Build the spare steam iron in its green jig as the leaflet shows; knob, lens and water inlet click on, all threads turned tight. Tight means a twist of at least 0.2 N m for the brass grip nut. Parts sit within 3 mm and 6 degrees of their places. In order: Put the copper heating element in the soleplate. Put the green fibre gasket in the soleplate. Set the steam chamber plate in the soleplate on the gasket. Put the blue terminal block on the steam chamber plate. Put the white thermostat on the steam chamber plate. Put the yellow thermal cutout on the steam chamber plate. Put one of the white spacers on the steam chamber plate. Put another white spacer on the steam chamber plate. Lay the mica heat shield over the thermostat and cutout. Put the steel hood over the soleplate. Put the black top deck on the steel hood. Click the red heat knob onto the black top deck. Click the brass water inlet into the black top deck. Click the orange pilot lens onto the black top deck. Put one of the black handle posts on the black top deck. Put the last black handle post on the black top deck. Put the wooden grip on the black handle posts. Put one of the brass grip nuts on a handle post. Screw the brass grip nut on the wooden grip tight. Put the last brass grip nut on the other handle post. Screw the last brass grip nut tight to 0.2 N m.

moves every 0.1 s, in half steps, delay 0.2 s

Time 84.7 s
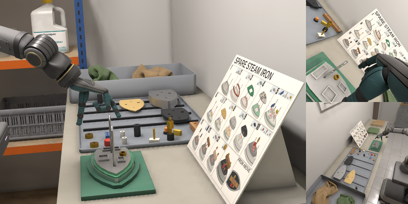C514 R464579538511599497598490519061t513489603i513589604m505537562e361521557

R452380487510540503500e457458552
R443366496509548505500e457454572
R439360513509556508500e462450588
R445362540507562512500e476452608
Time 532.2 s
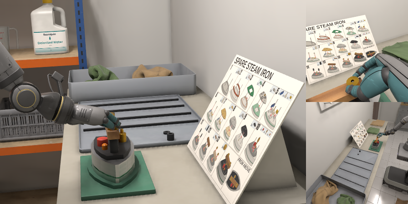C514 R473580522543556571585500448010t513524604i513555605m505538552e384493501

Re512492551
Re511496550
Re511496547
Re510498545
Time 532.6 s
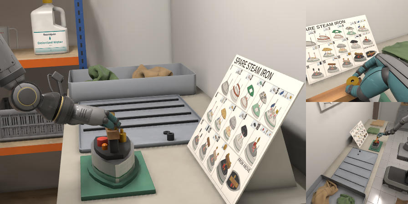C514 R473580522543556571586500448010t513524604i513555605m505538552e386492509

Re510500545
Re510502545
Re511502547
Re511504550
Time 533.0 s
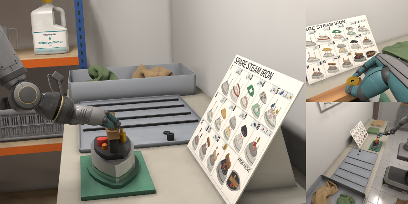C514 R473580522543556571586500448010t513524604i513555605m505538552e388492516

Re512506554
Re513510559
R502500499e514512563
Re516518569
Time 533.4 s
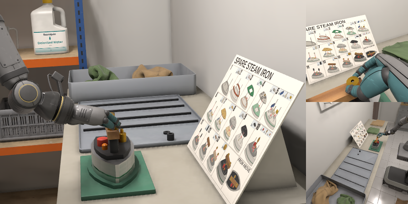C514 R473580522543556571586500448010t513524604i513555605m505538552e390492522

Re517524576
Re520532586
Re521542595
Re522556602
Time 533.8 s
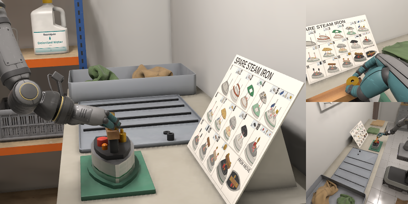C514 R473580522543556571586500448010t513524604i513555605m505538552e393496535

Re522568605
R502500499500506500500e511558585
R499500498500510500500e499536557
R499500498500514500500e488514533
